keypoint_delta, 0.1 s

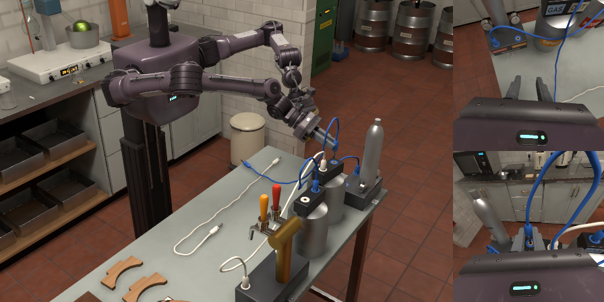R 326 767 1282, 79 43 -44, -48 0 -88, 15. L 278 841 1480, 25 86 -44, -87 0 -49, 32. Base. Camera 1041, -1 52 85, 100 2 0

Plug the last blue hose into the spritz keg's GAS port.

R500503499493500487507500513 L500500500500500500500500500 B500500500
